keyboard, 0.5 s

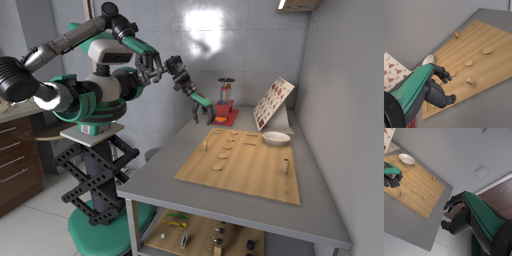R -139 95 725, 5 100 -2, 95 -6 -30, 27, tips 14 26 124, 24 68 125, 7 68 125, -10 40 66, -22 39 60. L 50 317 940, 1 100 1, -95 1 31, 38, tips 15 -20 125, 24 -73 125, 6 -74 125, -10 -40 66, -22 -39 60. Base. Camera 447, 0 35 94, 100 0 0

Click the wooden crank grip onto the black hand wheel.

R> x1 L> d8 f36 s44 j1 x1
